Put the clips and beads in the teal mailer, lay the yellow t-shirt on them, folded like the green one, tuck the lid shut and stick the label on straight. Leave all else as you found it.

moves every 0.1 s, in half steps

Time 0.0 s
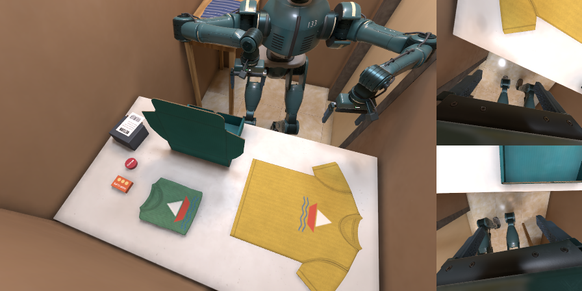C561 R523664412500600499401501513110e460621452 L611668367500600500401500513110e669623411

hold
R481488501498502501500
R449470506493504502500
R430458507489504501500
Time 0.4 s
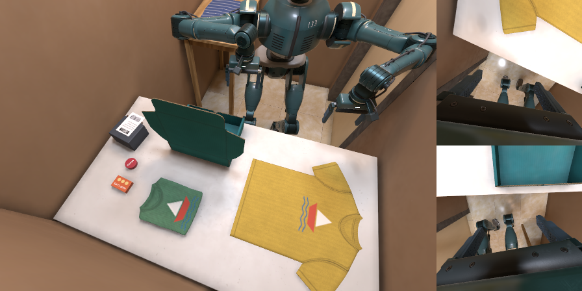C561 R518661412500600497401500515110e458621456 L611668367500600500401500513110e669623411

R424456507489504503500
R426456508489506503500
R426456508489506503500
R426456508491506504500
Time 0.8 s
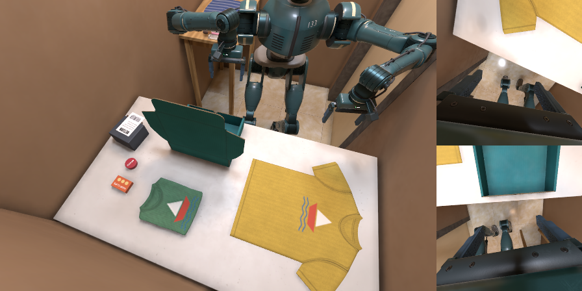C561 R500650414497599487402500519110e452624469 L611668367500600500401500513110e669623411

R426456506491506504500e484504547
R426456506489506503500
R426456508489506503500
R426456508491506504500
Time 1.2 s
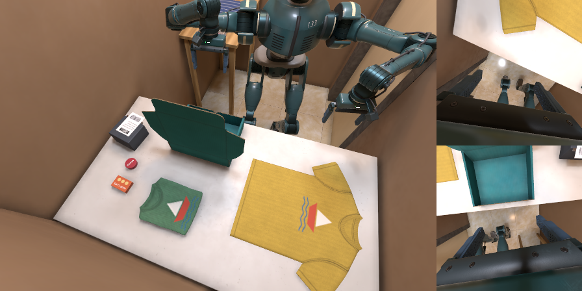C561 R483640416494598479403499523110e448625478 L611668367500600500401500513110e669623411

R426456508491506504500
R426456506489506503500
R426456506489506503500e496498532
R426456508489504503500e499486535
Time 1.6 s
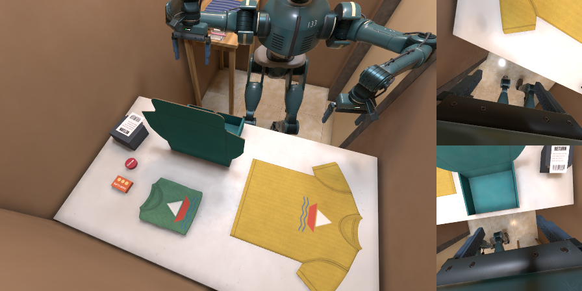C561 R467630418491596472404500528110e447626485 L611668367500600500401500513110e669624411

R426454508489504503500e500486531
R426456508489506503500e500490523
R426456506489506503500e501490519
R426456506491506504500e503488513
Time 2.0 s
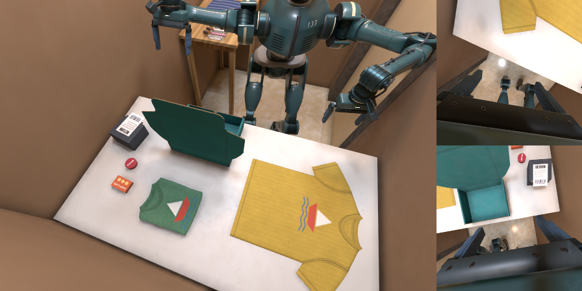C561 R451620419489593464405500531110e447624490 L611668367500600500401500513110e669623411

R428456506490506506500e503488505
R445468505493506504500e502492507
R475484502e501496502
R496496501498500501500
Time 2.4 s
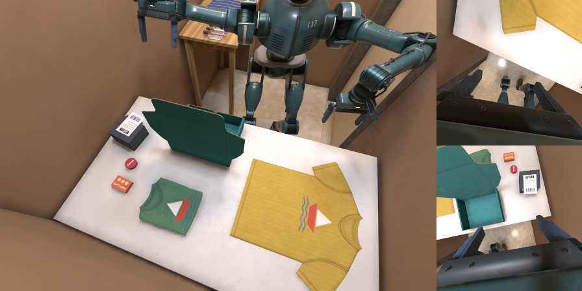C561 R441615420486591461406500534110e448622491 L611668367500600500401500513110e669623411

hold
R502500500500500500496
R514520503504498499500
R531554510509492498492
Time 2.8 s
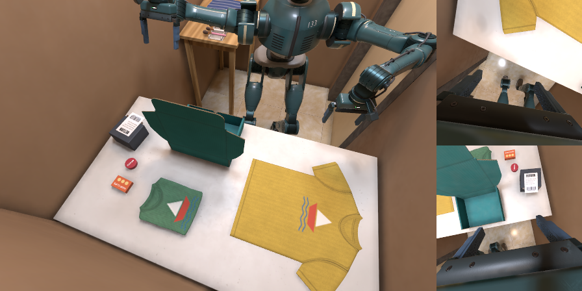C561 R444618421486592462405499532110e448623492 L611668367500600500401500513110e669623411

R539576516511490497500
R541580517514490495488
R543578517514488495500
R543578517514488495496
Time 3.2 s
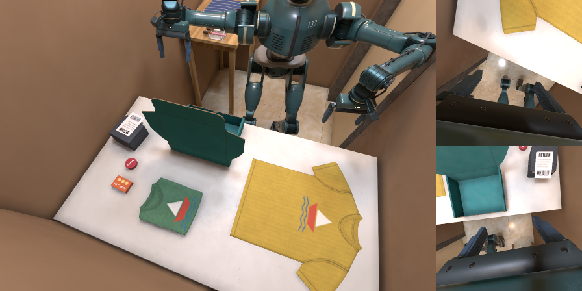C561 R453636425492595470403499524094e446632496 L611668367500600500401500513110e669623411

R543578517514490495500
R543576517514488495496
R541576517513488497500
R541578519513490497500
